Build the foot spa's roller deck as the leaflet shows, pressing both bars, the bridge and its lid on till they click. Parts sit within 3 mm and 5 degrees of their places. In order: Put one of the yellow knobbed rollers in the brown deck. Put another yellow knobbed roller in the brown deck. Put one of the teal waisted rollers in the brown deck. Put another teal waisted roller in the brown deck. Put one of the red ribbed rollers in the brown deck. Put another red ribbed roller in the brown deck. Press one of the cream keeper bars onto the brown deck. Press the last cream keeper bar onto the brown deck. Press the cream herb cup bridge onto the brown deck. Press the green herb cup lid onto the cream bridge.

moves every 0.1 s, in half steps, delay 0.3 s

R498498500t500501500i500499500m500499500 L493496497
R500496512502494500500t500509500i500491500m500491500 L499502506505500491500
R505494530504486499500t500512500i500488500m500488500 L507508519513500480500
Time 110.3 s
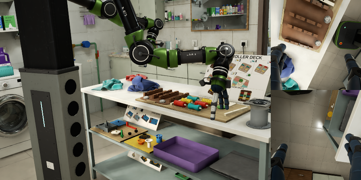C514 R580596532500600500556500583126t500425646i512574647m488574647e504532558 L521565693500600500444500417126t500575645i512426647m488426647e460481666

R510492547504478497500t500511500i500489500m500489500 L511514531519498469500
R514488561506472497500t500510499i500490499m500490499 L510514537523498464500
R516484585508460497500t500511500i500489500m500489500 L496510539526498461500
R520480608512450498500t500511500i500489500m500489500 L478508540528498461500
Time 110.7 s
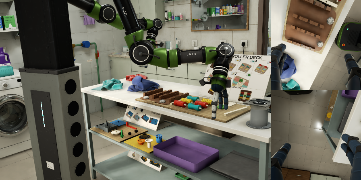C514 R581595534500600501554499584115t500433646i512565647m488565647e504532558 L522565694504600502444504417126t500575645i512426647m488426647e457487665

R517476633512438498500t500512500i500488500m500488500 L457502537528498461500
R510474648514432498500t500511500i500489500m500489500 L440496532526496463500
R500470660514426498500t500511500i500489500m500489500 L425492524527496467500
R488468666514420498500t500511500i500488500m500488500 L412490518528496471500
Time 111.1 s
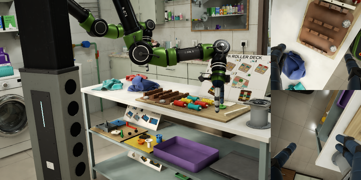C514 R584593550500600506530494595085t500448646i512551647m488551647e503533561 L522568702527594519449531419126t500575645i512426647m488426647e445505660

R478466674512416498500t500512500i500488500m500488500 L400488510526496475500
R464464676510412498500t500512500i500489500m500489500 L389488504527496477500
R452462678510410498500t500507499i500495499m500495499 L380488495525496482500
R438460678510408498500t500502500i500499500m500499500 L372490486524496484500
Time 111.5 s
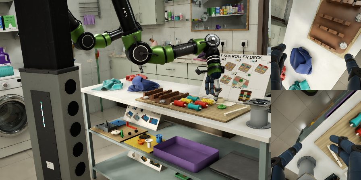C514 R584588578497599512487488598058t500462646i512537647m488537647e500533566 L511566707544583533459552425126t500575645i512426647m488426647e427522652

R423458675508406499500t500507498i500494499m500494499 L367492477522496488500
R408458671508406499500t500518495i500486497m500486497 L361494468519496491500
R397458663506404497500t500502500i500499500m500499500 L355498457517496495500
R387456654506404497500t500495502i500503501m500503501 L354500447514496500500
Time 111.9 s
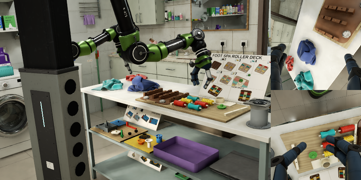C514 R576582608491599513439484577043t500470645i512530647m488530647e496534571 L491564706551572546467566433126t500575645i512426647m488426647e406532640

R379456643503406495500 L352506435513496504500
R373456632503408493500t500495501 L354510426509496507500
R368456621503410493500 L355516416504496512500
R364456609503412491500 L358518410500496514500
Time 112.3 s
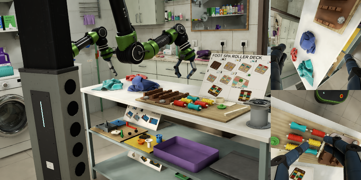C514 R559575636486599508407484532034t500474645i512526646m488526646e492534575 L466564699552566554470573439126t500575645i512426647m488426647e386536623

R364458597503414491500 L360522401497496517500
R364460585503418491500 L366524396495498517500
R368460574505424491500 L371526391491498520500
R372462563505430491500 L379526388487500520500
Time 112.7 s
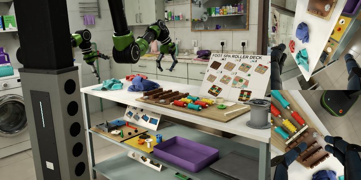C514 R537568656488599502403489480039t500471646i512527647m488527647e488534578 L442567685547568556466573440126t500575645i512426647m488426647e368532602

R379464554505434491500 L387526389485500521500
R388468545503440491500 L395524391483500519500
R398470535505446491500 L406520396483500519500
R415476526503456493500 L423516411486500516500
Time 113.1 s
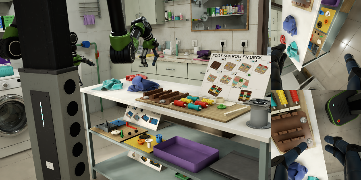C514 R517562667493600499418494444039t500471646i512527647m488527647e483534580 L422571669540575553460566437126t500575645i512426647m488426647e355521582

R446484515 L452510441491500509500
R475492506502488500500
hold
hold
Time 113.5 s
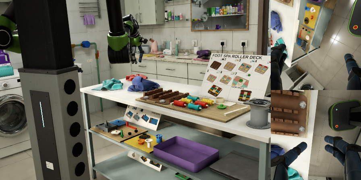C514 R498556675500600499442499418039t500471646i512527647m488527647e480534581 L404575650531584545453555431126t500575645i512426647m488426647e348508567

hold
hold
hold
R499498496
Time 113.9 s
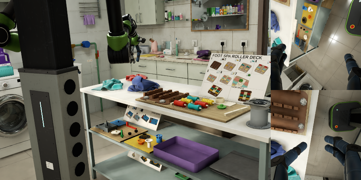C514 R496556675500600500445500417039t500471646i512527647m488527647e479534581 L403575648530584544453553430126t500575645i512426647m488426647e347505564

hold
L500500498
hold
hold
B501499499
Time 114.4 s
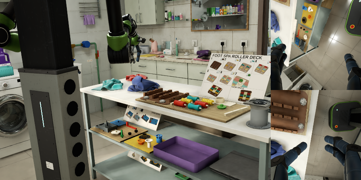C514 R496556675500600500445500417039t500471646i512527647m488527647e479534581 L403575648530585544453553430126t500575645i512426647m488426647e347505565

B507493492
B516483482
L506498499 B526472471
B534463462
B540456455
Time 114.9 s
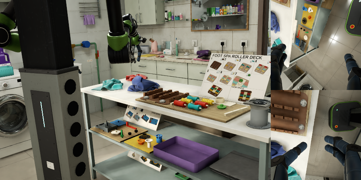C514 R498555674500600500444500417039t500471646i512527647m488527647e481534581 L405575648531584544452554431126t500575645i512426647m488426647e348505565

B543453451
B542454452
B539458456
L491500495500500500500 B533464462
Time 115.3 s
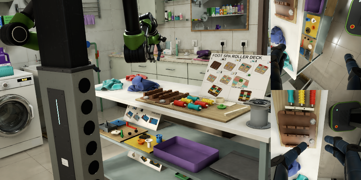C514 R531556668500600500435500424039t500471646i512527647m488527647e500534577 L435575652536585540444553436126t500575645i512426647m488426647e365505576

B524473471
B514484482
hold
hold
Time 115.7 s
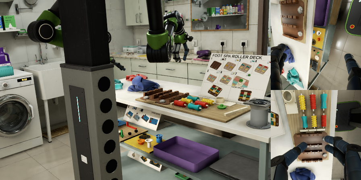C514 R565556656499600500426500433039t500471646i512527647m488527647e523534570 L468575652539585535437553444126t500575645i512426647m488426647e390505585

hold
hold
hold
hold
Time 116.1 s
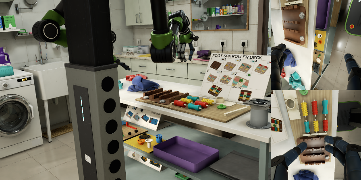C514 R569556654500600500425500434039t500471646i512527647m488527647e528534568 L471575652540585535436553445126t500575645i512426647m488426647e396504586

hold
hold
hold
hold
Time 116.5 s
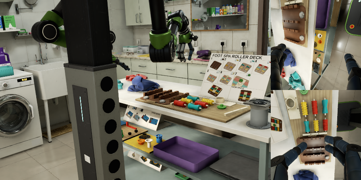C514 R569556654500600500425500434039t500471646i512527647m488527647e528534568 L472575652540585534436553445126t500575645i512426647m488426647e396505587

R498500498 L498502498
R500508498e500508500 L500508498e500508500
R502520498e500520500 L502518498e500520500
R502534498e500534502 L502532500e502534498
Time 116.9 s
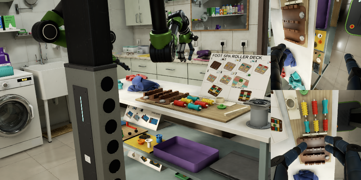C514 R569556654500600500425500434039t500471646i512527647m488527647e528534568 L472575652540585534436553445126t500575645i512426647m488426647e396505587

R500544500e500544500 L500544500e502546500
R500556500e500550498 L500558500e502552500
R498560500e499552496 L498562498e500554500
R500558498e500554498 L500558498e500552500
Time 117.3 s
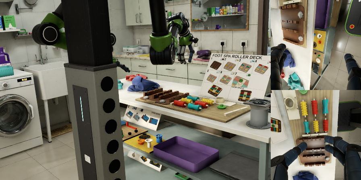C514 R569560654500600500425500434039t500471646i512527647m488527647e528536568 L472579652540585534436553445126t500575645i512426647m488426647e396508587

R500556498e500554498 L500556498e500552500
R500552498e500552500 L500552498e500552500
R500552498e500552500 L500552498e500552500
R500552498e500552500 L500552498e500552500
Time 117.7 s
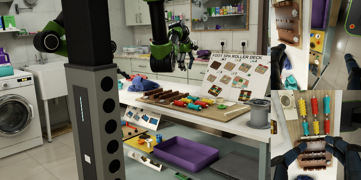C514 R569570654500600500425500434039t500471646i512527647m488527647e528545568 L472589652540585534436553445126t500575645i512426647m488426647e396516587

R500550498e500552500 L500550498e500552500
R500550498e500552500 L500552498e500552500
R500548500e500552502 L500548500e500552500
R500550500e500552502 L500550500e500552500
